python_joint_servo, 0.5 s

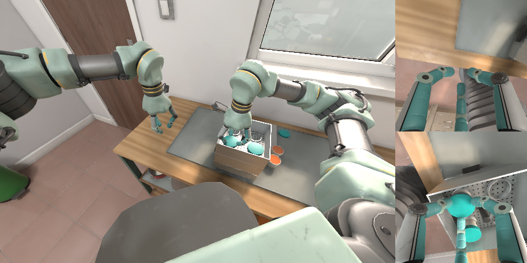R joints 84 54 -71 128 -132 130 -70, 383 -246 902, 0 0 -100, 11 -99 0, 44, tips 0 -28 145, 27 15 146, -26 16 146. L joints 107 12 -100 88 -105 102 -47, 496 3 934, 0 0 -100, 2 -100 0, 31, tips 0 23 146, 21 -12 147, -20 -12 146. Torso joints 262. Base. Camera 100 -24 1298, 66 -19 -73, -28 -96 0
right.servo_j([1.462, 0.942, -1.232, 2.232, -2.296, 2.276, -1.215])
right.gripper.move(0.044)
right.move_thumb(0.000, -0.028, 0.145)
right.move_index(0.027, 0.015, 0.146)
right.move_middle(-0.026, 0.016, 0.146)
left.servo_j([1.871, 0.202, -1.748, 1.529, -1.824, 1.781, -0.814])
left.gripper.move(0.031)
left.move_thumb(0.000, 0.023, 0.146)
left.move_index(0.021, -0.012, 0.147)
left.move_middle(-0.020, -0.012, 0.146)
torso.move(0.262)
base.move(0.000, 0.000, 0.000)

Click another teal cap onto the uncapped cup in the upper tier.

right.servo_j([1.477, 0.942, -1.229, 2.234, -2.282, 2.283, -1.217])
right.gripper.move(0.057)
right.move_thumb(0.000, -0.037, 0.147)
right.move_index(0.031, 0.018, 0.147)
right.move_middle(-0.032, 0.018, 0.147)
left.servo_j([1.873, 0.204, -1.747, 1.534, -1.824, 1.781, -0.811])
left.move_index(0.021, -0.012, 0.146)
left.move_middle(-0.020, -0.011, 0.146)
base.move(0.000, 0.000, 0.001)
